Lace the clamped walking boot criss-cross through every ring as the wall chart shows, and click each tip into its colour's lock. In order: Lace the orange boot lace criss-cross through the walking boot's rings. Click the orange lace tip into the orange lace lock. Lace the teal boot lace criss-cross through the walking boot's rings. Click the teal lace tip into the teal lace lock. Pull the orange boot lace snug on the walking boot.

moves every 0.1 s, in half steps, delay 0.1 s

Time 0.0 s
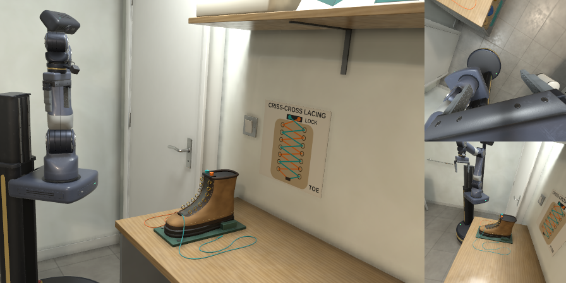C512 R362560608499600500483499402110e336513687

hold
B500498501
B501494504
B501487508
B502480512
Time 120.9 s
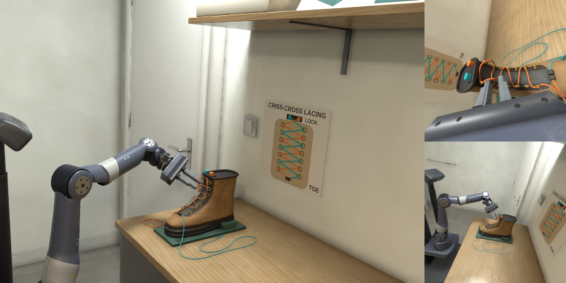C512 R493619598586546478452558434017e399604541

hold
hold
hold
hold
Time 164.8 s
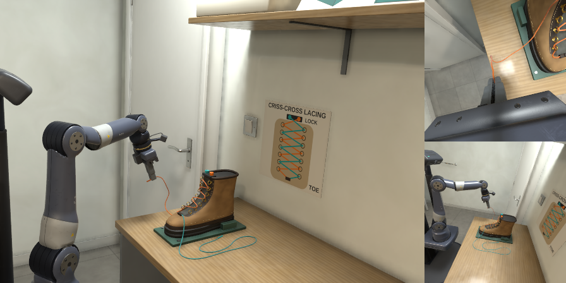C512 R449624623528594519556500417004e395570536

hold
hold
hold
R501502498
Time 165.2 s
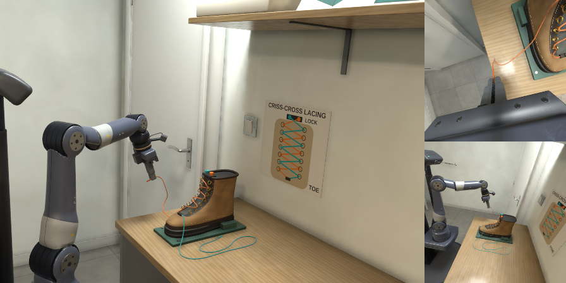C512 R449624623528594519556500417004e395570536

hold
hold
hold
hold
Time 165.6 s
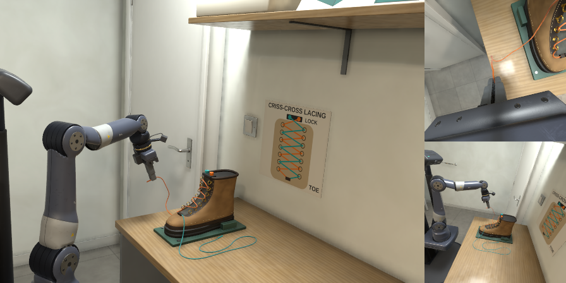C512 R449624622528594519555500417004e395570536

hold
hold
hold
hold
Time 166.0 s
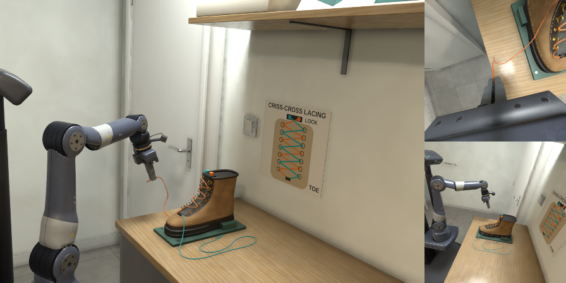C512 R449624622528594519555501417004e395570536

R508480514504500493500
R519458530509500487500
R528436548512500482500
R538420560516500477500
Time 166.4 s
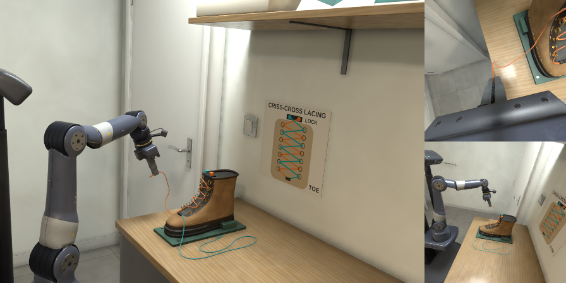C512 R453616629536590524555500417004e396570539

R550422556518500476500
R562432541516500477500
R577448522515500479500
R590464503512500482500
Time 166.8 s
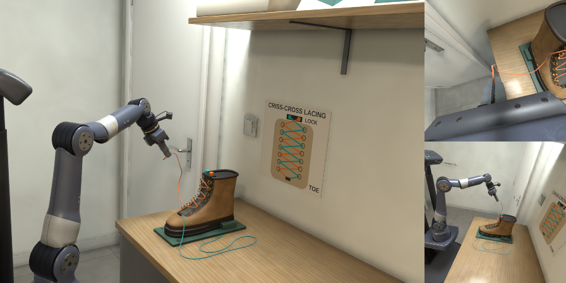C512 R464602638549581533556500417004e398571544

R604478485510500485500
R611490474511500487500
R619494472511500487500
R619494474510502485500
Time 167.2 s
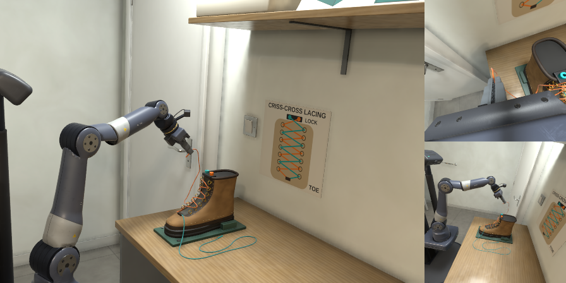C512 R490598634558571540556501417004e405572546

R619494474512502482500
R617494473513500480500
R612494464513500482500
R601494454512500484500
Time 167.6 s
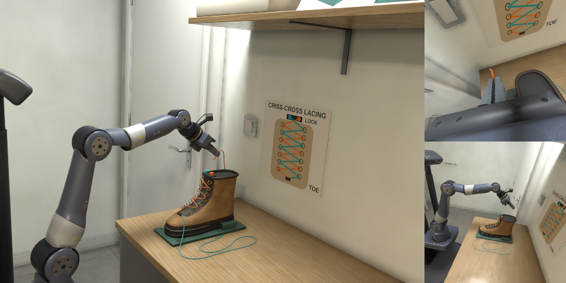C512 R516597628567559545556500417004e414575547

R588496437510498485500
R572494423509494487500
R547492411509488489500
R523492408509482489500
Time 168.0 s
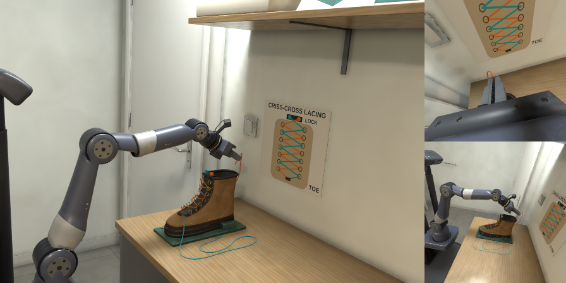C512 R531597614570550551559500419004e417575543

R499490425509480489500
R482492453510482491500
R475492465510484491500
R472492468510482491500
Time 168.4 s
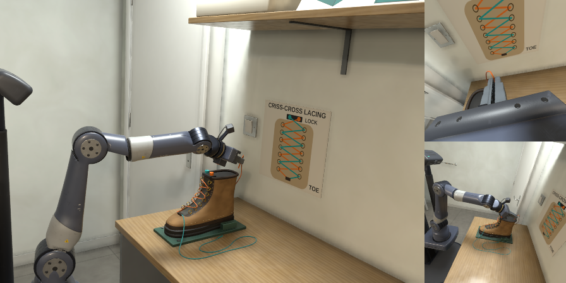C512 R529595599565540565570501429004e412572534

R454490470516480485500
R435490475526478480500
R425488486529478477500
R427492500529482477500
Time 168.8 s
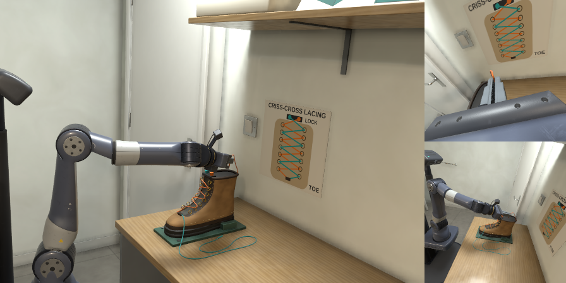C512 R516593595557519580581501441004e402570529

R435500504526486480500
R449504502523490485500
R471508500514494492500
R491510498503498497500
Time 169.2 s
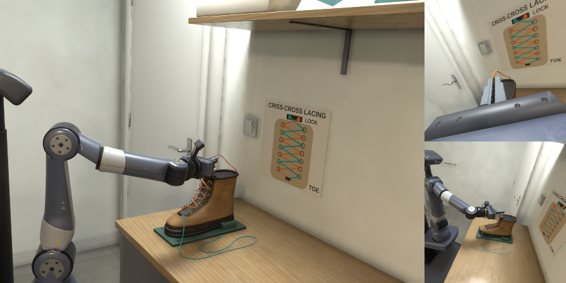C512 R505595595552500585585501448004e397569528

R500506500
hold
R500500500
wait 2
R498506501
